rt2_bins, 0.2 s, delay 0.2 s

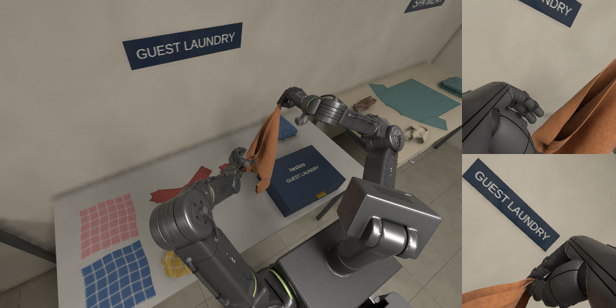R 543 -183 641, 57 0 -82, 82 0 57, 0, tips 15 39 103, 19 46 107, 4 36 104, -11 38 102, -24 40 91. L 502 -36 462, 7 -90 -42, -100 -8 0, 48, tips 13 -9 104, 17 -70 105, 3 -70 105, -11 -70 102, -23 -72 92. Base. Camera 86 314 1116, 54 -34 -77, -49 -87 5

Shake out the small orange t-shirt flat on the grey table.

0 128 129 128 128 128 128 255 128 128 128 128 128 128 128 128 128 128 128 128 128 128 128 126 148 135 128 125 127 102 128 128 128 128 128 128 128 128 128 128 128 128 128 128 128 128 128 128
